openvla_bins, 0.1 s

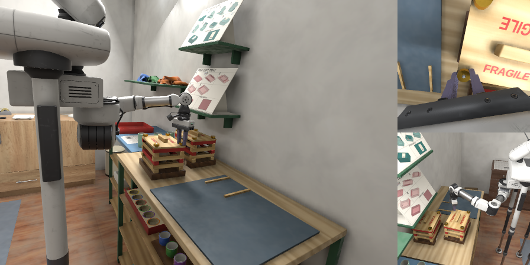R -89 50 1156, -9 97 22, -80 -20 56, 27. Base. Camera 490, 9 -97 -21

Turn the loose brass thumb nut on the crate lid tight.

128 128 128 128 128 128 96 128 128 128
